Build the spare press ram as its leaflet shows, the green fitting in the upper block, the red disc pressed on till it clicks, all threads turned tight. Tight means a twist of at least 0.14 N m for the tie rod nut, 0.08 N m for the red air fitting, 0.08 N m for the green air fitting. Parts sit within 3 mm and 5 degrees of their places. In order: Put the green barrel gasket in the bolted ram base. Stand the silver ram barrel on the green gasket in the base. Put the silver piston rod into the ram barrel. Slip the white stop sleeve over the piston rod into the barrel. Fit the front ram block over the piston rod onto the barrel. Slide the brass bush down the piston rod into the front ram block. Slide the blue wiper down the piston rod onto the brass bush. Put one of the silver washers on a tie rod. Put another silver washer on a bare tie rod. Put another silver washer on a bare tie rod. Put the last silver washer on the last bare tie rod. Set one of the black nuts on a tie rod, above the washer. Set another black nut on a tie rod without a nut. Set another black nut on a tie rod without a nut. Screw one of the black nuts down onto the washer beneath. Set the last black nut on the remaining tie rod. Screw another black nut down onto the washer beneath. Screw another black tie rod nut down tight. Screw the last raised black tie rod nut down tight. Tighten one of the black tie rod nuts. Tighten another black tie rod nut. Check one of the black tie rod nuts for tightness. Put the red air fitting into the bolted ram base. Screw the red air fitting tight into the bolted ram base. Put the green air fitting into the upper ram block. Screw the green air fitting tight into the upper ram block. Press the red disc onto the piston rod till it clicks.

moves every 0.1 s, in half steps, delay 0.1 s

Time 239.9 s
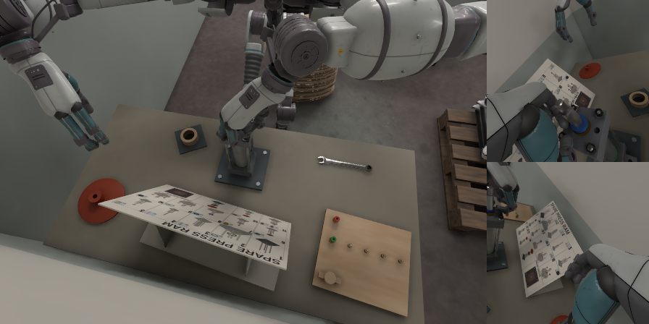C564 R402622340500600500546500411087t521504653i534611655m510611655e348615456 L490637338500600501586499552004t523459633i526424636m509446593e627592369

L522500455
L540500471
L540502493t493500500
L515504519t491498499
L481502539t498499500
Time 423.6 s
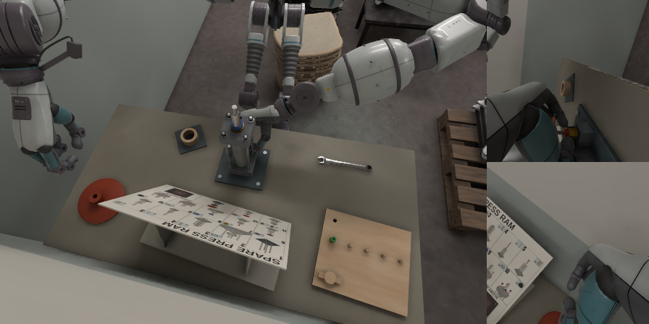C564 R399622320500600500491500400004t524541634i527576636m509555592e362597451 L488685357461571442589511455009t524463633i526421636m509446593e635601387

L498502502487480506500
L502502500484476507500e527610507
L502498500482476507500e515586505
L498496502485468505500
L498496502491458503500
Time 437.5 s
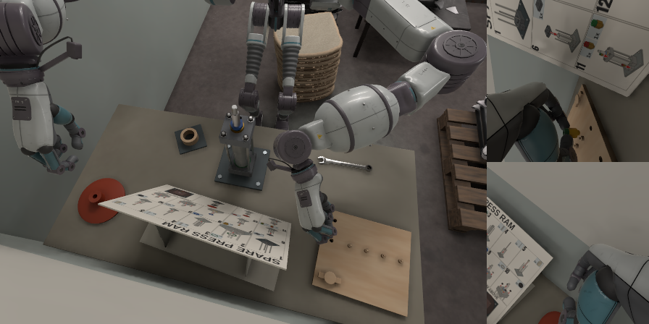C564 R399622320500600500491500400004t524541634i527576636m509555592e363598451 L546677291566571476524511597002t524459633i528430635m509444578e621624377

L455430579502544500500e552464530
L455430579502544500500e551466532
L455430577502546500500e549464533
L457430578502546500500
L457430578502546500500
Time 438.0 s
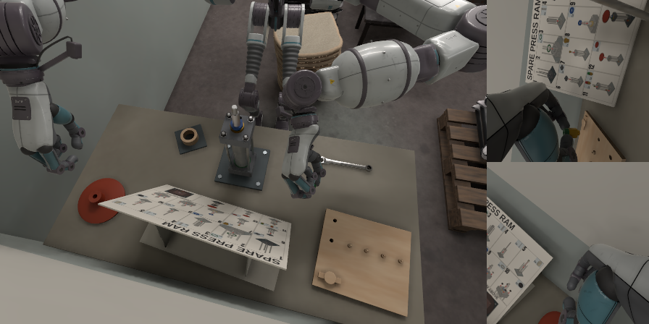C564 R399622320500600500491500400004t524541634i527576636m509555592e363597451 L534659311551571451561511579002t524459633i528430635m509444578e634614385

L455430577502546500500
Re500502500 L458430576502546502500e537470533
Re500502500 L458430576502546500500e535468533
L458428574502548500500e531468532
L453428569502548500500
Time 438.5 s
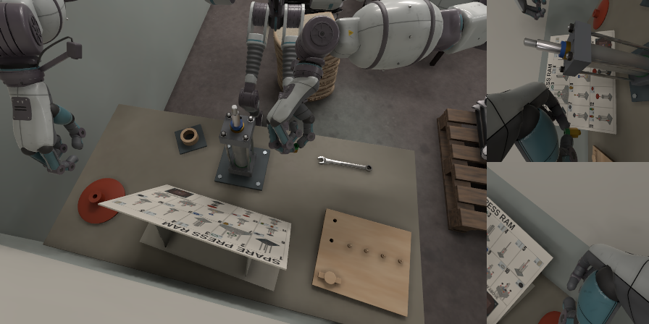C564 R399622320500600500491500400004t524541634i527576636m509555592e363598451 L522641330528570435587510548002t524459633i528430635m509444578e644607393

L448430564502548502500
L436430549502546502500
L426436537502544500500e481470491
L416452525502546500500e469476480
L413476521502544500500e462488473
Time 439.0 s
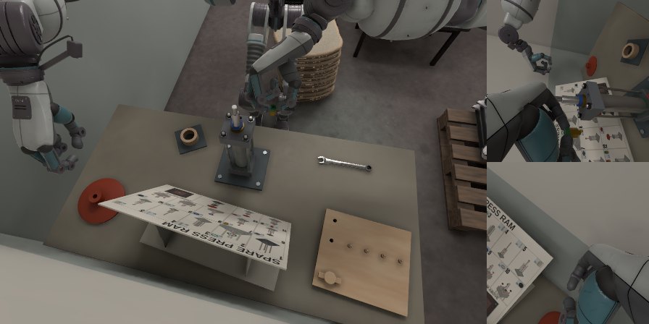C564 R399622320499600500491500400004t524541634i527576636m509555592e363598451 L506623345499570429599510509002t524459633i528430635m509444578e645600395

L424520515502538502500e465512471
L439552509502530502500
L460560505502522502500
L477546504502512502500
L491524503500506500500
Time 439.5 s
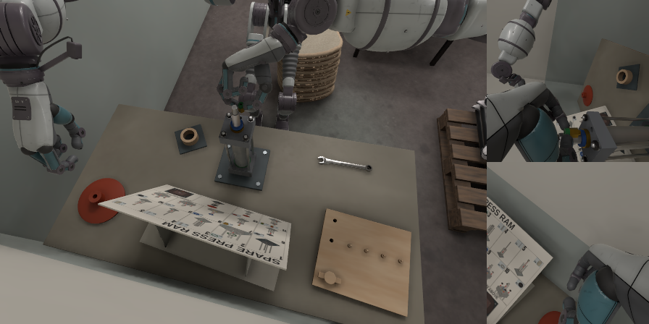C564 R399622320499600500491500400004t524541634i527576636m509555592e363598451 L488628349478571433597510479002t524459633i528430635m509444578e637602389

L498508502500502500500
hold
hold
hold
L500502500495500503500
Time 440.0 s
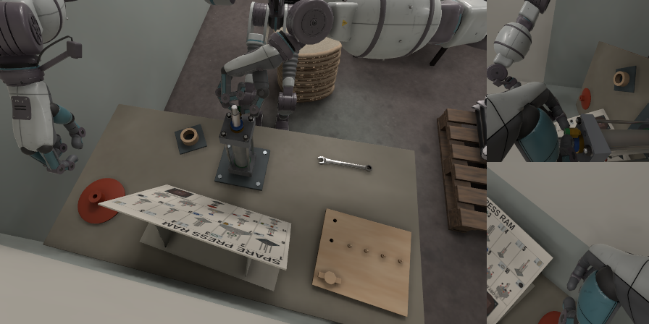C564 R399622320500600500491500400004t524541634i527576636m509555592e363598451 L487631350476571434597511477002t524459633i528430635m509444578e637604388

L502506500491500504500
L502508502493500505500
L502508500
L500508500
L500510500
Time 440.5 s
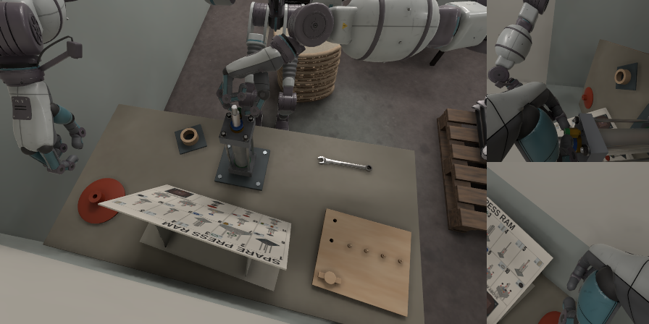C564 R399622320500600500491500400004t524541634i527576636m509555592e363598451 L487632350474568431596513476002t524459633i528430635m509444578e638607389

L500512500
L500512500
hold
hold
L500500500
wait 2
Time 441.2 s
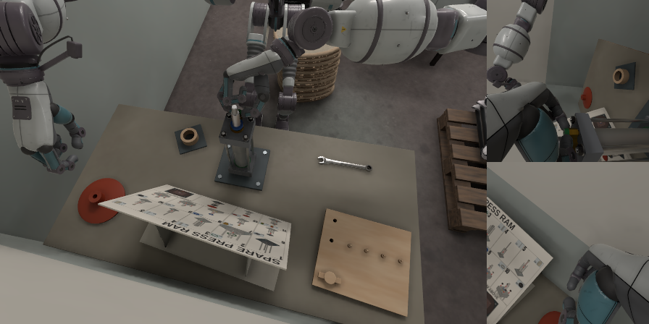C564 R399622320500600500491500400004t524541634i527576636m509555592e363598451 L487634350474568431596513476002t524459633i528430635m509444578e638608389

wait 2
Lt500497499i500503499
Lt500499500i500501500
Lt500501500i500499500
hold
Lt500501500i500499500
Lt500501500i500499500
Lt501505500i500496500
Lt501506500i499492500m500501506
Lt501503500i499494500m500501507
Lt500499500m500500507
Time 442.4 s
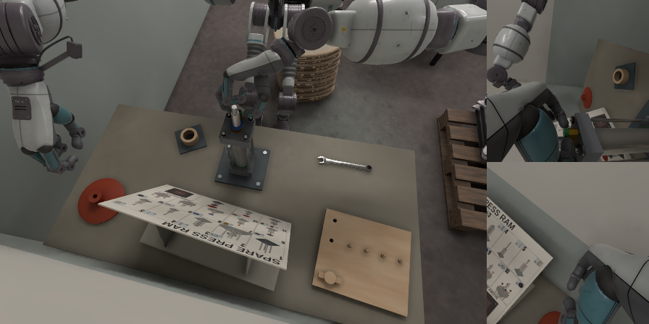C564 R399622320500600500491500400004t524541634i527576636m509555592e363598451 L487634350474568431596513476011t524465633i527422635m509445582e638608389

L501500506502500498500m500500507
L506500525507500497500t500498500m500500506
L503500537509500496500t500497500i500503500m500501506
L495500530507500497500t500496500i500505500
L485502516t500496500i500505500
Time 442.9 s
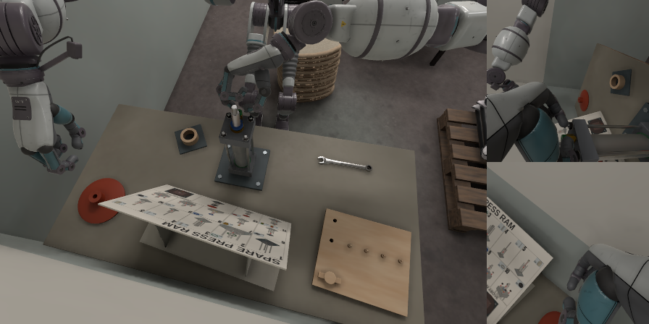C564 R399622320500600500491500400004t524541634i527576636m509555592e363598451 L488634355476571434597512477008t524462633i526422635m509446592e639607389

L481508505t500497500i501505500
L484510497t500497500i501505500
L488506486t500497500i501505500
L506502479t500497500i500505500
Re500500500 L541500475t499497500i500505500e536500525
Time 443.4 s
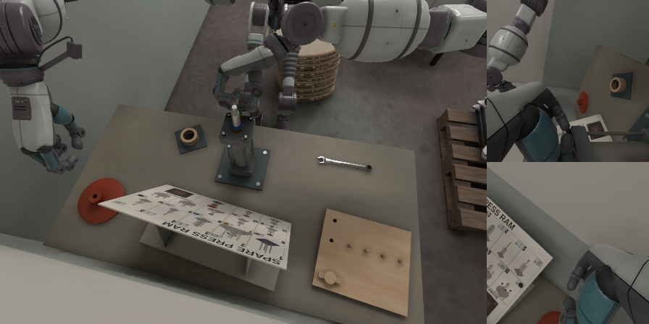C564 R399622320499600500491500400004t524541634i527576636m509555592e363598451 L484635355476572435597512477000t526457633i527430636m509446593e635607386

L559502478t498498501e554502538
L547500496t497499502
L513500506t499497501i500502499
L462502518t500496500
L437502513t501497498i501504498m500500499
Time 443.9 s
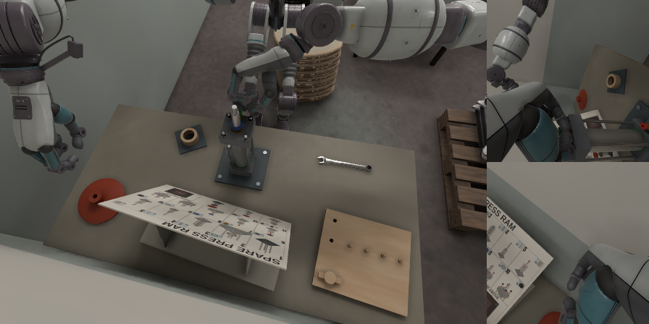C564 R400622320499600500491500400004t524541634i527576636m509555592e363598451 L492635354475571434597512477000t524452633i527433636m509446593e643608392

L452500495t501492495i502512494m500500497
L495500481t502487492i503516491m500501496e494494499
L545498476t501491495i502510494m500500496
L566500482t501491495i502510494m500500496
L552500491t500494496i502509495m500500496
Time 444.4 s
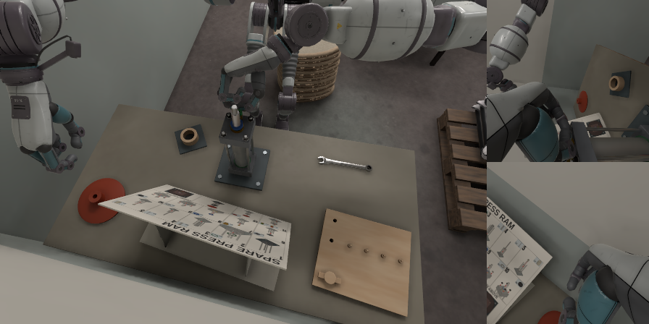C564 R398622321500600499490499400004t524541634i527576636m509555592e362598451 L488635354476571434597511477000t525449632i528435635m509446588e637607388

L510504510t501495497i502508496m500500496
L458502521t500499498i501503498m500500496
L436500517t499503500i499499500m500500496e446490462
L454500498i499498500m500500496e460490474
L498500479m500499499e496498497
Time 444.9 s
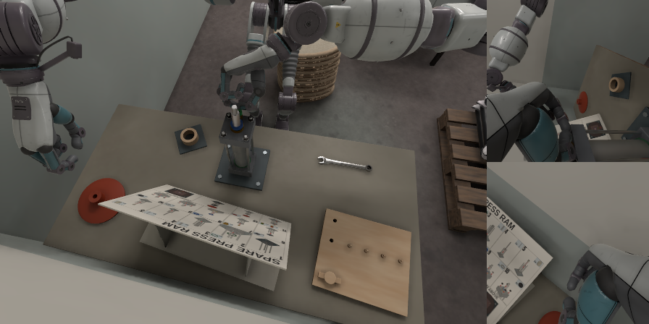C564 R398622320500600500490500400004t524541634i527576636m509555592e363597451 L484635356476572435597511477000t524452631i528435635m509446582e637607387

Re500500502 L545502476t500499499i500501499m500499502e536506525
L564500481t501493497i502509495m500500503e556506539
L549502497t501488494i504516490m500500501
L508502514t502484492i503517489m500500498
L458502521m500499497
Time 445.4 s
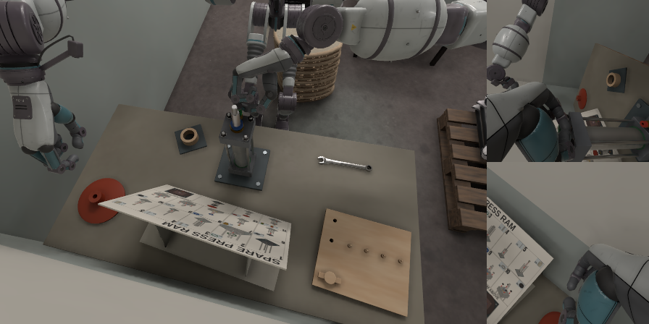C564 R400622320499600500491500400004t524541634i527576636m509555592e363597451 L493635353475571434597512477000t524450630i528436633m509445583e643607392

L438500515t503484491i504516490m500499497
L454500496t503483491
L497500481
L545500476i504517490m500500499e538502527
L564500481t503486492i504514491m500499497e556504539
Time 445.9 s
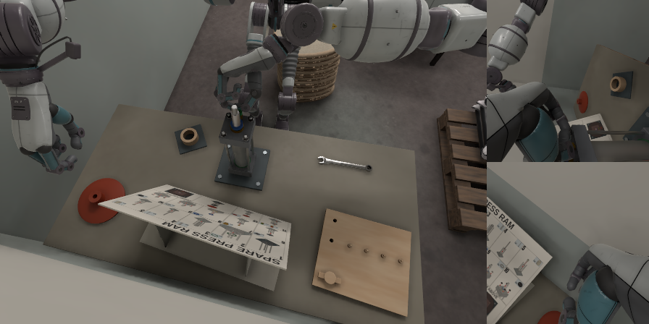C564 R398622320500600500491500400004t524541634i527576636m509555592e363597451 L485635354476572435597511477000t524449631i528436634m509444580e635607386

L550502491t502491495i503511494e543502532
L508504512t501495497i502506496m500499497
L459504523t501500499i502502499m500499497
L436498517t500504501i501497501
L454500498t500504501m500501503
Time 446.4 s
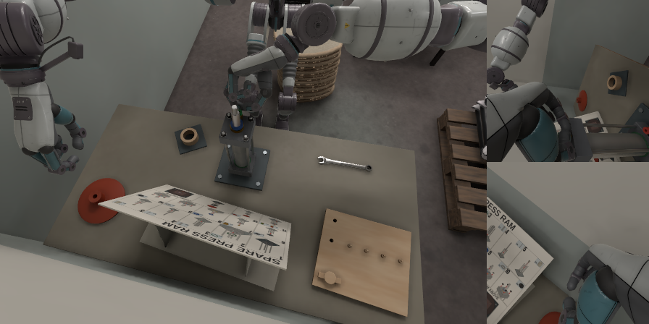C564 R399622320499600500491500400004t524541634i527576636m509555592e363597451 L488636355475571435596512477000t524451631i530435634m509443575e640607390

L496500479m500502506
L545500474t501495498i501505497m500502508
L566500482t501489495i502513492e558504541
L551500497t500487493i503519488m500500501
L510502510t501489494i504515491m500500496
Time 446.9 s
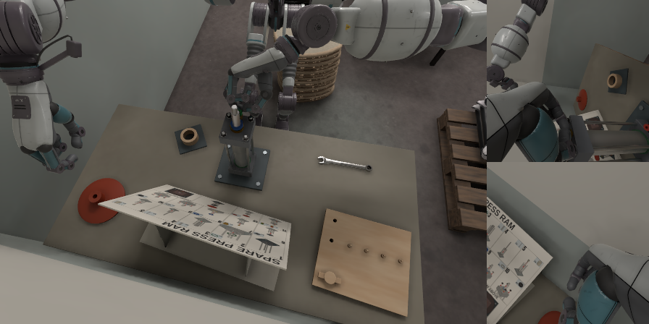C564 R399622321500600500491499400004t524541634i527576636m509555592e363597451 L492635353476571434597512477000t525449630i528435634m509445583e641607390

L458500521t501492495i503509494
L436500515t500497498i502505497m500500497
L454500496t500501499i500501499m500499497
L498500479t499505501i496496502m500499497
L545500476m500500501e538504525
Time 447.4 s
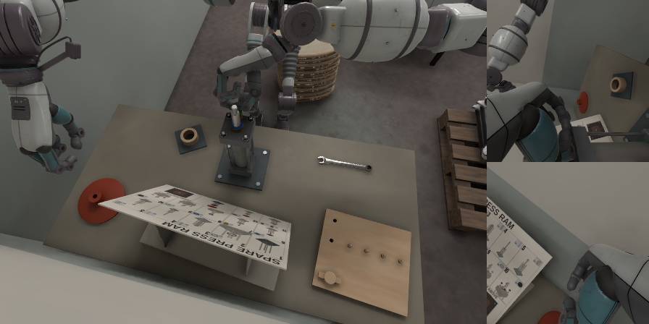C564 R398622320500600500490500400004t524541634i527576636m509555592e363598451 L483636354476572435597511477000t525451630i530435634m509444577e635607386

L566500484t498503502i499499500m500501505e556506539
L549502497t499497499i501508495m500501506e543502532
L513504508t502486493i503520488
L460504519t502486493m499500500
L436498515t503486494i503513493m500500499
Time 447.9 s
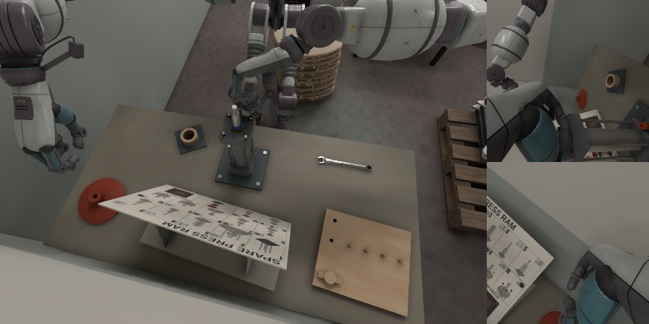C564 R399622320499600500491500400004t524541634i527576636m509555592e363597451 L492636354475571434597512477000t524450629i528436632m509445582e643607392

L454500498t503485494i503514493m500499498
L495500481t503485493i503515492
Re500500500 L545500476t504484491i504515490m500500498e538502525
L567500480t503487493i503513492m500499497e560502541
L552502491t502492496i503509495m500499497
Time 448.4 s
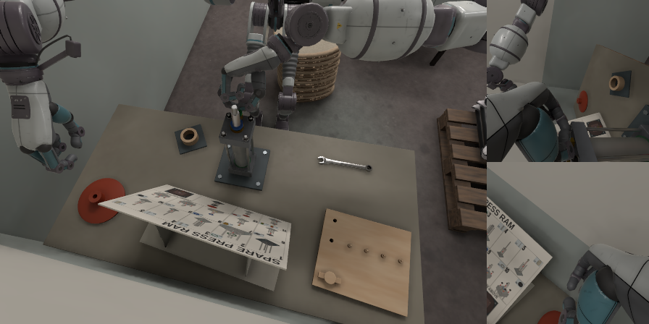C564 R398622321500600499490499400004t524541634i527576636m509555592e363597451 L488635353476571434597511477000t524449631i528436633m509444580e637607388

L508504512t501496497i502504497m500499497
L457500523t500501499i498500499m500499497
L436500517t500505501i495495502
L454500498m500501503
L498500479m500502506
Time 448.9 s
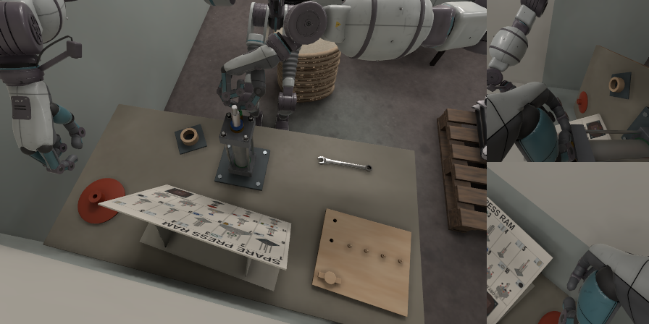C564 R398622320500600500490500400004t524541634i527576636m509555592e363598451 L484636356476572435597511477000t523453631i529434634m509443575e637606388

L545500474t501495498i501505497m500502508e536504525
L566500482t501488495i502513492m500501505e554506538
Re500500500 L549502497t501486493i503518488m500500501e545502531
L508504514t502485492i504517490m500499497
L457504523t502484492
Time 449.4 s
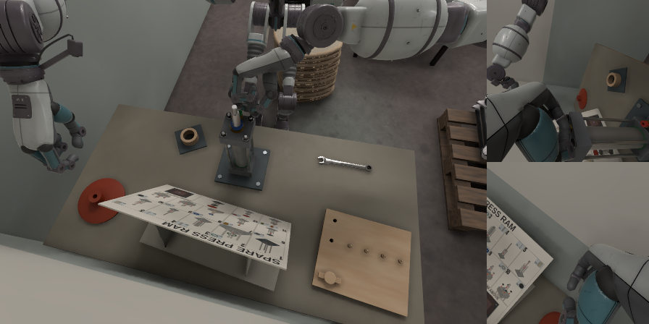C564 R400622320499600500491500400004t524541634i527576636m509555592e363597451 L493636353475571434597512477000t525450630i528436633m509445583e643607392

L438496517i504516490m500500497
L457500511t503483491i504516489
Li504517489m500500499
hold
Lt502486492i503514491m500499497
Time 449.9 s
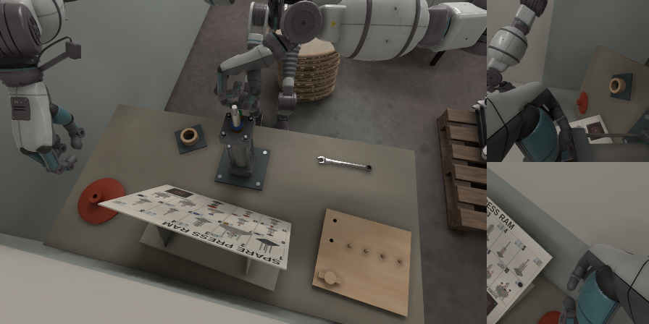C564 R399622320500600500491500400004t524541634i527576636m509555592e362597451 L484636356476572434597511477000t524449631i528436634m509444579e635606387

Lt502490495i503510494
Lt501495497i502506496m500499497
L498502500t500500499i501502499m500499497
L498500500t500504501i501497501m500499498
Lm500501503
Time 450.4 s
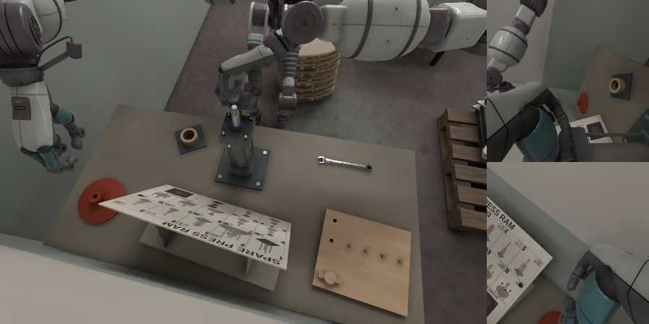C564 R399622320500600500491500400004t524541634i527576636m509555592e363597451 L484636356476571434597512477000t524451631i529436634m509443575e635606387

L500500500m500502507
Lt501495498i501505497m500502508
Lt502486493i502513492
L497500491t503481489i503517488m500500501
L497500481t502487493i503513492m500500496
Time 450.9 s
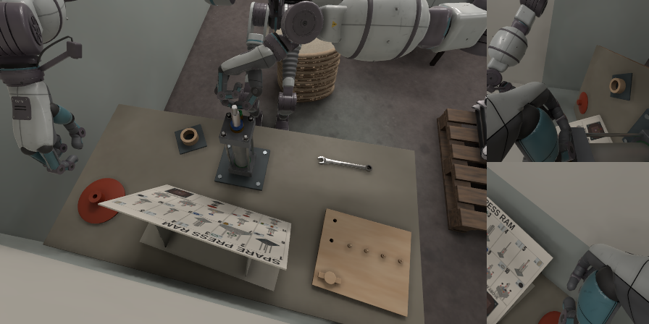C564 R399622320500600500491500400004t524541634i527576636m509555592e363597451 L484636356476571434597512477000t524450630i528436633m509445583e635606387

L523500476t502491495i503508495e520500514
L557500478t501496497i502504497m500500497e552504536
L559500488t499501500i499500500m500499497e550506536
L536502504t498500499i496501500m500499497e533506522
L482502519t499503501i498498501m500499497e487492492
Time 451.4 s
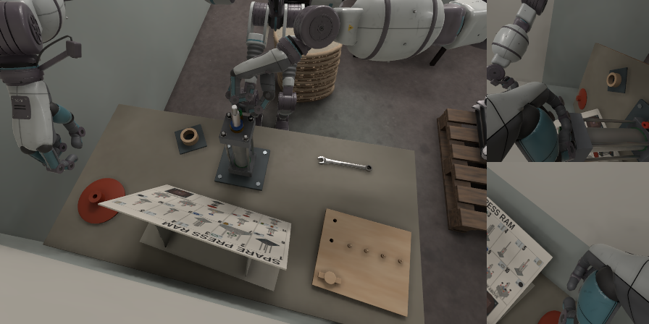C564 R399622320500600500491500400004t524541634i527576636m509555592e362597451 L492635353475571434597512477000t524451630i530435633m509444577e642607391

L439504521t499504502i499497502m500500501
L438498507m500501505
L470498486t501496498i501505498m500501507
L523500476t502486493i502513492
L563500477t503481490i503518488m500500501
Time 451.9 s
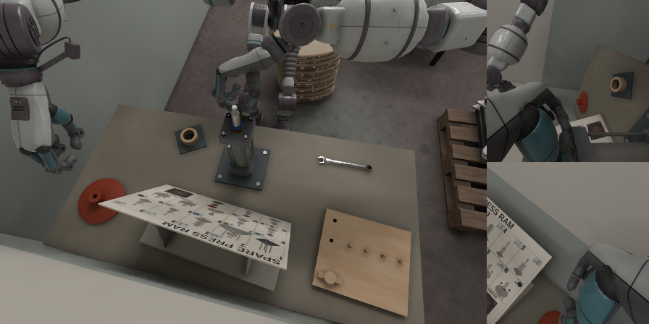C564 R398622320500600500490500400004t524541634i527576636m509555592e363598451 L483636354476572435597511477000t525451630i529435634m509445581e634606386

L561500489t501485492i504515490m500499497
L531502506t501490495i503511494e531502522
L480502519t500494497i502506497m500500497e485490491
L441500522t500499499i502502499m500499497e453486467
L442502508t499503501i501498501m500499497
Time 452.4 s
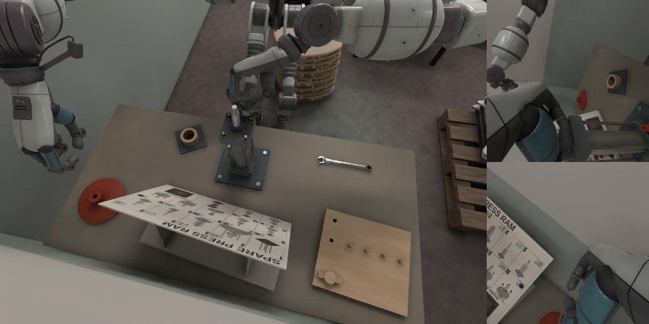C564 R399622320499600500491500400004t524541634i527576636m509555592e363597451 L489636355475571435596512477000t525450630i529436633m509444579e642607391

L472500485t499505501i499496501
L523498474i499497501m500501503
L561500479t500497499i500504498m500502506
L561502491t500490496i502514492
L533502506t502484492i504519488m500500502
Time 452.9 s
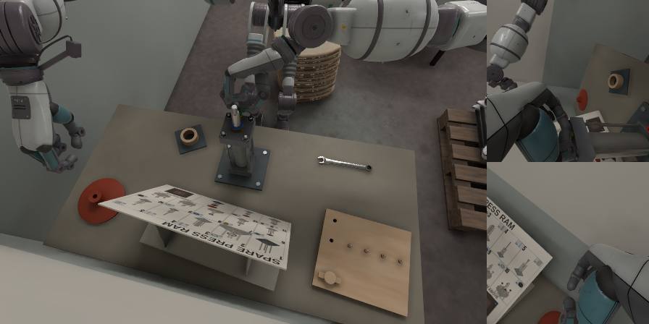C564 R399622321500600500491500400004t524541634i527576636m509555592e363597451 L490636353476571434597511477000t525451629i529434633m509445581e639607389

L480502519t503484492i504516490m500499499e489492492
L439500521t503483492m500499498e453482467
L442500508i504516491m500500498
L472500487i504516490m500500498
L523500476t503483491i504517489
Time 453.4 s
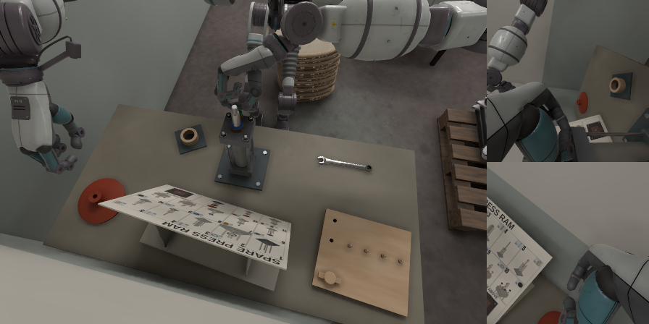C564 R398622320500600500490500400004t524541634i527576636m509555592e363597451 L483636355476572434597511477000t524450631i528436634m509444580e635605387

L561500477t503484491i504515490m500500498
L561500487t502489494i503512493m500499497
L534504502t501494496i502508495m500499497
L483504517t501498498i502503498m500499497
L442500520t500503500i501499500m500499497e451488467
